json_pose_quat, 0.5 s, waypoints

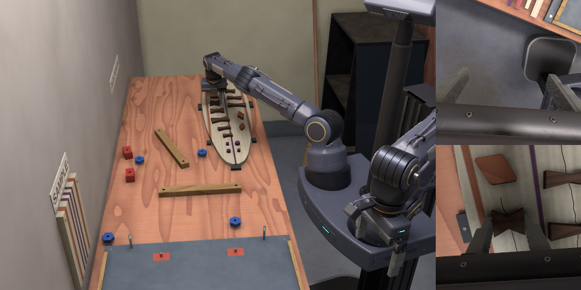R 245 -842 36, -9 -22 -97, -93 36 0, 43. L 299 433 309, 0 0 -100, 0 -100 0, 110. Base. Camera 852 1043 1080, -26 -80 -54, -95 32 -2
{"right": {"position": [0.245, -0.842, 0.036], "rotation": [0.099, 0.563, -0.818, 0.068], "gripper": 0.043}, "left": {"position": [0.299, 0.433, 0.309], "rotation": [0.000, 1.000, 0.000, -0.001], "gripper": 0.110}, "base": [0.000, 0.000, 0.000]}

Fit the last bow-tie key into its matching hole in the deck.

{"right": {"position": [0.245, -0.843, 0.023], "rotation": [0.098, 0.564, -0.817, 0.070], "gripper": 0.032}, "left": {"rotation": [0.001, 1.000, 0.000, 0.000]}}
